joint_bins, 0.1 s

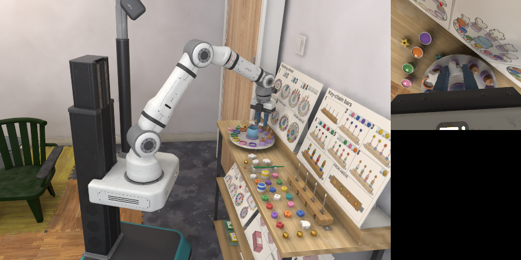R joints -38 29 87 3 57 -23, 550 393 80, 5 9 -99, 86 -51 0, 26. Torso joints 290. Base. Camera 473 -1038 655, -16 90 -41, 98 18 2

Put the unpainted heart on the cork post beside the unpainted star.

128 128 128 128 128 128 48 128 128 128 128
